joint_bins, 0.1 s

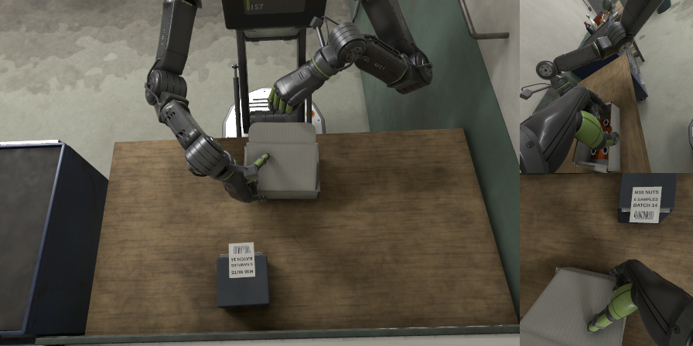R joints 62 15 -39 69 66 -99 65, 546 -43 938, -52 59 -62, 72 -9 -69, 70, tips 16 -12 123, 15 103 125, 6 44 74, -10 40 66, -21 39 59. L joints 53 28 -39 127 70 -87 5, 377 17 1005, 8 -13 -99, -32 94 -15, 32, tips 15 -14 124, 15 -79 126, 7 -43 74, -10 -40 66, -22 -39 60. Torso joints 395. Base. Camera 888 -31 1774, -39 -3 -92, 2 100 -4

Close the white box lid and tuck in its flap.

127 129 126 133 125 130 127 184 128 128 128 128 128 128 128 128 128 128 128 128 128 128 128 128 125 126 130 120 123 151 85 128 128 128 128 128 128 128 128 128 128 128 128 128 128 128 128 128 128 128
